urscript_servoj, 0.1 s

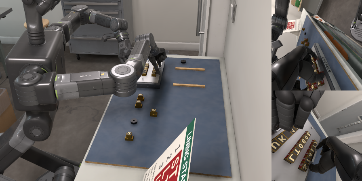R joints 95 -1 -86 74 72 -55 -6, 537 185 935, 33 -6 -94, 20 98 0, 37, tips 15 11 124, 15 82 126, 7 44 74, -10 41 65, -22 39 59. L joints 97 77 -90 125 112 -52 -71, 398 214 933, 43 -9 -90, 22 98 0, 36, tips 15 -12 124, 16 -83 125, 7 -43 74, -10 -41 65, -21 -39 59. Torso joints 233. Base. Camera 398 -1127 1670, 1 84 -55, 100 -4 -5
servoj([1.6528, -0.0218, -1.4975, 1.2829, 1.2557, -0.9630, -0.0987]) # right
rq_move(157) # right
set_thumb([0.015, 0.011, 0.124]) # right
set_index([0.015, 0.082, 0.126]) # right
set_middle([0.007, 0.044, 0.074]) # right
set_ring([-0.010, 0.041, 0.065]) # right
set_little([-0.022, 0.039, 0.059]) # right
servoj([1.6860, 1.3515, -1.5642, 2.1825, 1.9606, -0.9004, -1.2424]) # left
rq_move(160) # left
set_thumb([0.015, -0.012, 0.124]) # left
set_index([0.016, -0.083, 0.125]) # left
set_middle([0.007, -0.043, 0.074]) # left
set_ring([-0.010, -0.041, 0.065]) # left
set_little([-0.021, -0.039, 0.059]) # left
set_torso([0.233])
set_base([0.000, 0.000, 0.0000])

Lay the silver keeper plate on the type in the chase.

servoj([1.6830, -0.0205, -1.4853, 1.3041, 1.2711, -0.9881, -0.0802]) # right
rq_move(156) # right
set_index([0.015, 0.083, 0.126]) # right
set_middle([0.007, 0.044, 0.073]) # right
set_ring([-0.010, 0.040, 0.066]) # right
set_little([-0.021, 0.039, 0.059]) # right
servoj([1.7132, 1.3716, -1.5381, 2.2054, 1.9814, -0.9353, -1.2197]) # left
rq_move(217) # left
set_thumb([0.015, -0.021, 0.123]) # left
set_index([0.016, -0.074, 0.124]) # left
set_middle([0.007, -0.043, 0.073]) # left
set_ring([-0.010, -0.041, 0.064]) # left
set_little([-0.021, -0.039, 0.058]) # left
set_base([0.000, 0.000, 0.0004])
